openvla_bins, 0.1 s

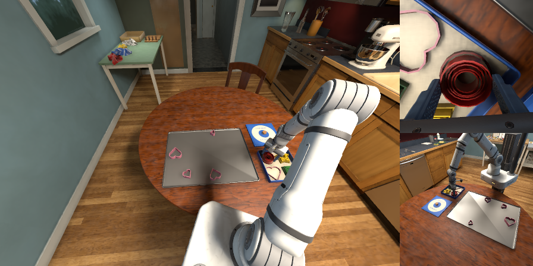R 436 144 839, 0 66 75, -69 -54 48, 67. Base. Camera 1517, 0 -66 -75

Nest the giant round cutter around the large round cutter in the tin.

128 130 129 128 128 128 190 128 128 128
